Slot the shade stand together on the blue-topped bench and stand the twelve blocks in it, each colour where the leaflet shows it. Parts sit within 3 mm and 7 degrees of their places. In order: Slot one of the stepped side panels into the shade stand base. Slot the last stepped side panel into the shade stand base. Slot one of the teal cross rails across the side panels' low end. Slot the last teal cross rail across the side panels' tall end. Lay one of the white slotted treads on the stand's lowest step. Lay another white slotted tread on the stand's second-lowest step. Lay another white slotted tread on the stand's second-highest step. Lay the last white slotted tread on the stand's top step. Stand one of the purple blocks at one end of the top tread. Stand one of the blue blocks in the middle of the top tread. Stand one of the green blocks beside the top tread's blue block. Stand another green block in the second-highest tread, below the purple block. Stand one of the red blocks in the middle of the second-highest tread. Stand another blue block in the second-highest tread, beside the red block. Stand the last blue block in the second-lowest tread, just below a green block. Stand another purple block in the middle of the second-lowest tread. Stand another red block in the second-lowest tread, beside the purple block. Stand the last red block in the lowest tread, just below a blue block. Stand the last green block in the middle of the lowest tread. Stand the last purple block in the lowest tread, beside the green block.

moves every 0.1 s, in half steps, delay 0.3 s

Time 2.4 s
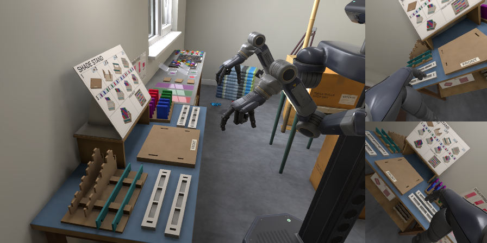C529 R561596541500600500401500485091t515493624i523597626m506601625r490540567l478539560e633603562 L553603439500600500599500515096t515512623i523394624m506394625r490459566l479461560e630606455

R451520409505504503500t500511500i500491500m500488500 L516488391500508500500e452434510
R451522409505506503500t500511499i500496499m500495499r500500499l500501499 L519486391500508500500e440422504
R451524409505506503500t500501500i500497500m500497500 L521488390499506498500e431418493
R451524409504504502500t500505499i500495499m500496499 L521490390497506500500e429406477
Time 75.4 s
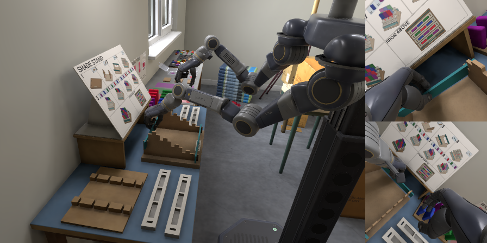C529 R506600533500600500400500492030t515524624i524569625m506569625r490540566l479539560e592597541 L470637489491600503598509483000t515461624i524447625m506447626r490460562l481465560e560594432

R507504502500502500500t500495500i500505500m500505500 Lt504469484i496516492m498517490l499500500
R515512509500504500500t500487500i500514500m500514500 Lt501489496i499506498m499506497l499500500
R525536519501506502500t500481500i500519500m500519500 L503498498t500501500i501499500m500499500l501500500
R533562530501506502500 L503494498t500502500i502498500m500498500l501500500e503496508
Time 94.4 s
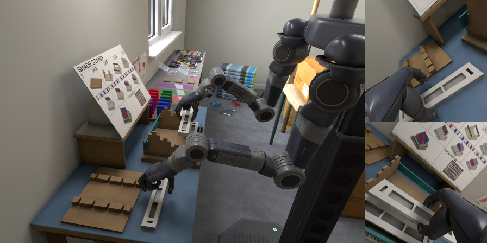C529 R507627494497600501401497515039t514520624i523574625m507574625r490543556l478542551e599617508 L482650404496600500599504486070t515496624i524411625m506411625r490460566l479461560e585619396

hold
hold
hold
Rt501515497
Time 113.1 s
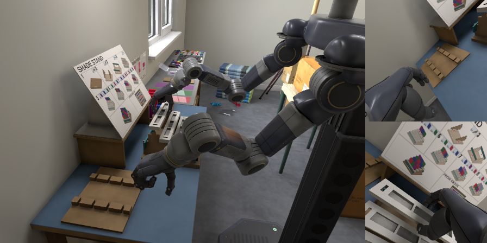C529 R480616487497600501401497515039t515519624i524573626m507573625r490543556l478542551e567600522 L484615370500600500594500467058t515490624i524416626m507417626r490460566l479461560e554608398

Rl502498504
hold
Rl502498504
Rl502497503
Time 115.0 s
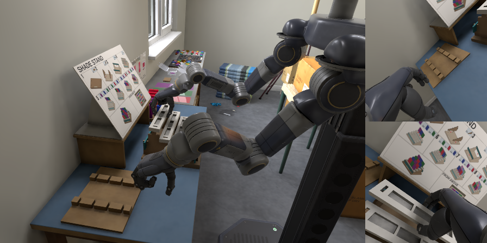C529 R479619488488599500402488515040t515518625i523573626m506573625r490543556l481536558e573605521 L484615370500600500594500466058t515490624i524416626m507417626r490460566l479461560e554608398

R501500494
R500498490
R502498486
R500498490
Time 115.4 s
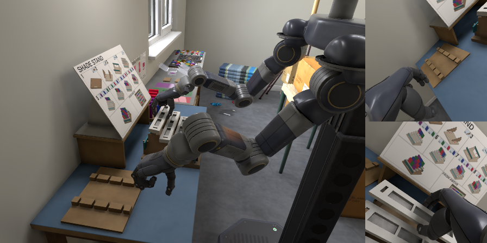C529 R479620488485599499402485515040t515518625i523573626m506573625r490543556l481536558e575606520 L484615370500600500594500466058t515490624i524416626m507417626r490460566l479461560e554608398

R498498497
R495498507499500498500
R496500511499500496500
R499502511
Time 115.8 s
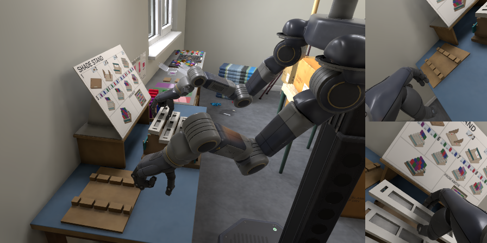C529 R479620486485599500402485515040t514518625i523573626m506573625r490543556l481536558e574606519 L484615370500600500594500466058t515490624i524416626m507417626r490460566l479461560e554608398

R502502503500500497500
R507502499
R509502498
R507504499
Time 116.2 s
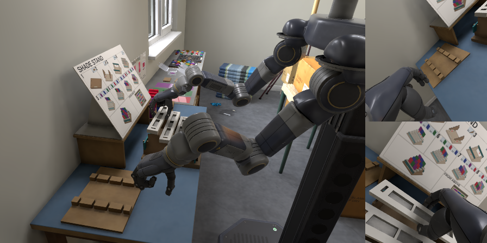C529 R478621487487599499402487515040t515518625i523573626m506573625r490543556l481536558e573605520 L484615370500600500594500466058t515490624i524416626m507417626r490460566l479461560e554608398

R504502502
R504502505
R505500506
R501500504
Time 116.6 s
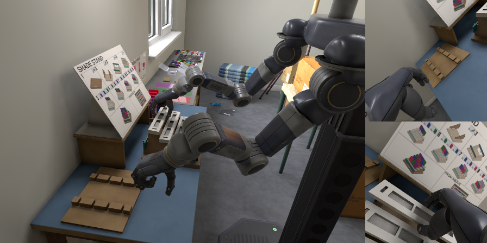C529 R478622488488599499402488515039t514519625i523573626m506573625r490543556l481536558e574606520 L484616370500600500594500466058t515490624i524416626m507417626r490460566l479461560e554608398

R497500500499500498500
R495498497499498496500
R496498498501500492500
R499500498503500490500
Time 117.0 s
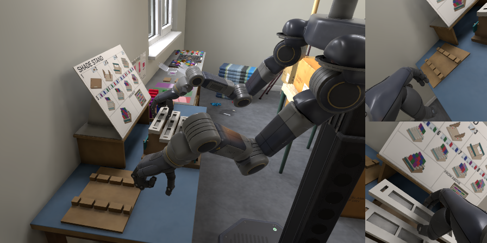C529 R479622489488599499402488515039t514519625i523573626m506573625r490543556l481536558e574606520 L484615370500600500594500466058t515490624i524416626m507417626r490460566l479461560e554608398

R500502497501500489500
R502506499501500492500
R504508499e495494504
hold
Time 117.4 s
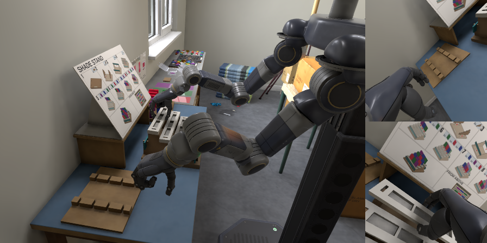C529 R478623488493600499401493515040t515518625i523573626m506573625r490543556l481536558e571603520 L484615370500600500594500466058t515490624i524416626m507417626r490460566l479461560e554608398

R503500500
hold
hold
Rt500507499i500497499m500496499l500499501
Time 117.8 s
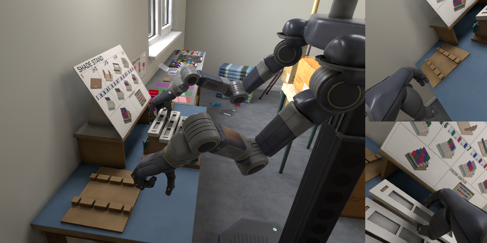C529 R478624488497600500401497515039t515518625i523573626m506573625r490543556l481536558e569602521 L484615370500600500594500466058t515490624i524416626m507417626r490460566l479461560e554608398

Rt501500500i500499500m500499500l500501500
Rt500498500i500501500m500502500l500501500
Rt500497500i500503500m500503500
Rt500497500i500504500m500504500l501500500
Rt500493500i500508500m500507500r500499502l500501500
Ri500508500m500507500r500500504l499501500
Rt500496500r500499504
Rt500499500r500498506l500501500
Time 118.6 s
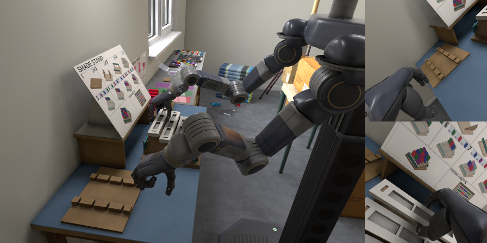C529 R478624488498600500401498515046t515515625i523576626m506576626r490543556l481536559e569602521 L484616370500600500594500466058t515490624i524416626m507417626r490460566l479461560e554608398

Rl500501500
Rr499500503l500501500
Rr499500502
R503488500r500500502l500501501
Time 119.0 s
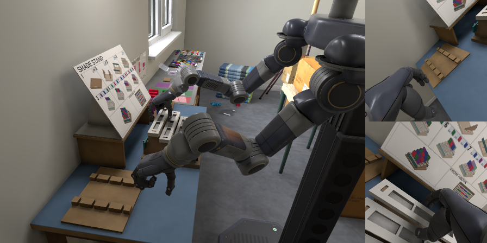C529 R478624488497600500401498515059t515510625i523583626m506583626r490542560l479537559e569602521 L484615370500600500594500466058t515490624i524416626m507417626r490460566l479461560e554608398

R503470500
R509460508500496500500
R518462524500488500500
R531472547500478503500 L503498500
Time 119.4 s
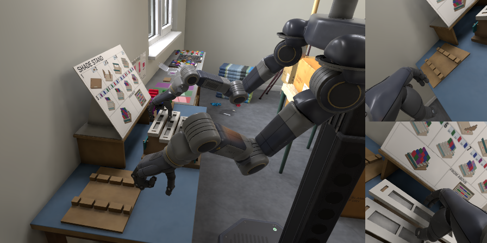C529 R478623488497600500401497515059t515510625i523584626m506583626r490541565l479538559e569602521 L484615370500600500594500466058t515490624i524416626m507417626r490460566l479461560e554608398

R543482565498470501500
R553488575498466501500e562510538
R555488577497464502500
R555490577498464501500
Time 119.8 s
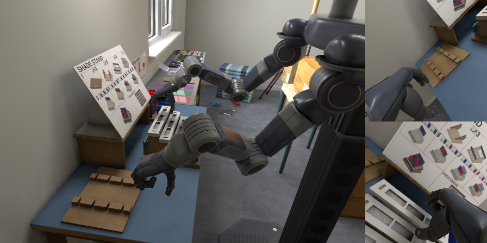C529 R482616493497600500400497506059t515510625i523584626m506583626r490541565l479539560e572601525 L484616370500600500594500466058t515490624i524416626m507417626r490460566l479461560e554608398

R553494575498464501500
R552492573498464501500
R552486573498464501500
R542490561498470501500
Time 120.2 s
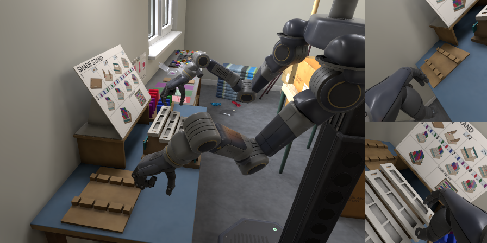C529 R493614510495600497402495479059t515510625i523584626m506583626r490541565l479539560e586604531 L484615370500600500594500466058t515490624i524416626m507417626r490460566l479461560e554608398

R528502539500480500500
R516506520500490500500
hold
hold
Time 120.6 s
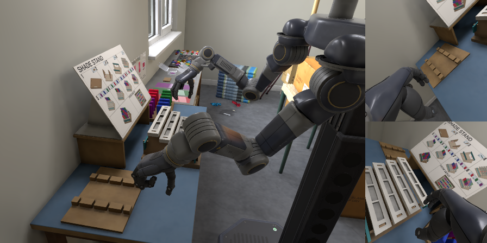C529 R504612525495600495411493455059t515510625i523584626m506583626r490541565l479539560e594603536 L484615370500600500594500466058t515490624i524416626m507417626r490460566l479461560e554608398

hold
R502500499
B500497502
B499490509
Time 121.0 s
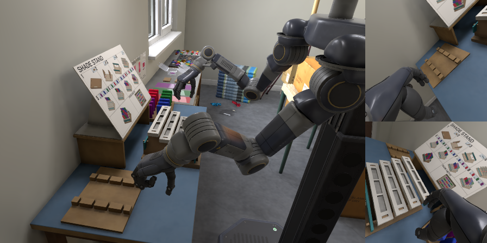C529 R506613528495600494413493451059t515510625i523584626m506583626r490541565l479539560e595603536 L484615370500600500594500466058t515490624i524416626m507417626r490460566l479461560e554608398

B497480518
B496470528
B495461536
B495452544
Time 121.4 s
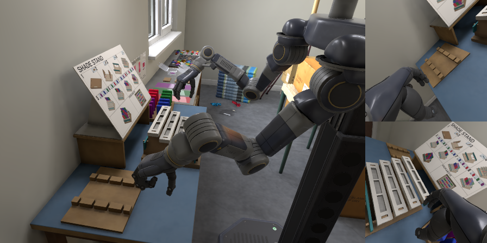C529 R505613527495600494413493450059t515510625i523584626m506583626r490541565l479539560e594603537 L485616370500600500595500468058t515490624i524416626m507417626r490460566l479461560e555608399

B495446549
B495441554
B494439557
B494438558
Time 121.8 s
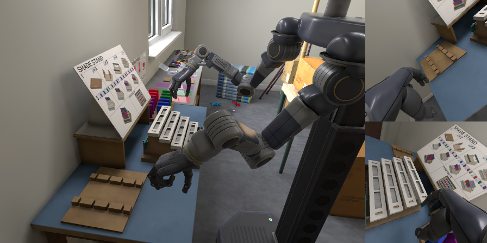C529 R501613531496600494418493443059t515510625i523584626m506583626r490541565l479539560e587603550 L495615371500600500597500476058t515490624i524416626m507417626r490460566l479461560e563608409

B495438557
B495440555
B495445551
B495451545
